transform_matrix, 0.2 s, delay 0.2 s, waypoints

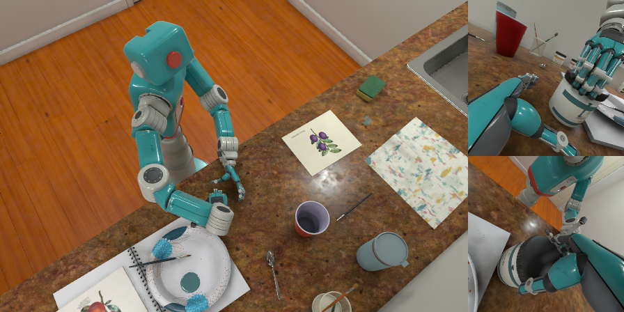R 284 -353 73, 0 0 -100, -30 95 0, 63, tips 11 -7 81, 15 71 81, 2 70 82, -9 67 80, -18 63 71. L 300 -292 35, -38 -90 -19, -92 39 0, 63, tips 10 23 71, 14 -86 72, 2 -86 72, -8 -86 70, -20 -82 56. Camera 391 -631 1028, -7 43 -90, 99 17 0
right matrix: -0.954 -0.300 -0.002 0.284 -0.300 0.954 0.000 -0.353 0.002 0.001 -1.000 0.073; gripper: 0.063; thumb: 0.011 -0.007 0.081; index: 0.015 0.071 0.081; middle: 0.002 0.070 0.082; ring: -0.009 0.067 0.080; little: -0.018 0.063 0.071
left matrix: -0.073 -0.921 -0.382 0.300 -0.178 0.389 -0.904 -0.292 0.981 0.002 -0.192 0.035; gripper: 0.063; thumb: 0.010 0.023 0.071; index: 0.014 -0.086 0.072; middle: 0.002 -0.086 0.072; ring: -0.008 -0.086 0.070; little: -0.020 -0.082 0.056

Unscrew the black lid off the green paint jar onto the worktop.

right matrix: -0.995 -0.101 0.003 0.285 -0.101 0.995 -0.001 -0.339 -0.003 -0.001 -1.000 0.076; gripper: 0.053; thumb: 0.011 0.044 0.073; index: 0.013 0.041 0.083; middle: 0.002 0.051 0.082; ring: -0.008 0.057 0.081
left matrix: -0.069 -0.922 -0.381 0.300 -0.181 0.387 -0.904 -0.292 0.981 0.007 -0.194 0.036; thumb: 0.009 0.023 0.071; middle: 0.003 -0.085 0.073; little: -0.020 -0.081 0.056
